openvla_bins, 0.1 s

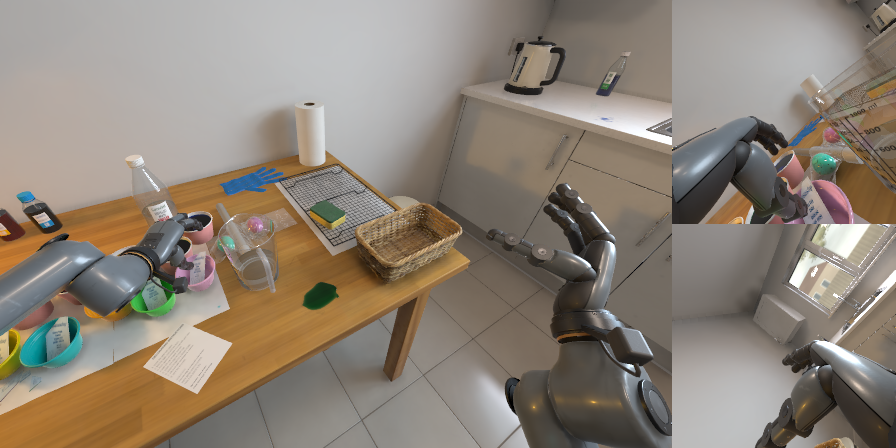R 273 -11 390, -47 -68 56, 87 -48 14, 96, tips 17 -13 122, 29 106 124, 6 107 125, -18 107 121. L -337 50 647, -1 28 96, 1 96 -28, 73, tips 17 -2 124, 28 -92 125, 6 -92 125, -13 -40 67. Camera 547, 0 -77 -64

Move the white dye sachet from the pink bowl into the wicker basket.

128 128 128 128 128 128 255 128 128 128 128 128 128 128 128 128 128 128 128 128 135 134 128 128 128 170 128 127 128 128 129 128 128 129 128 128 128 128
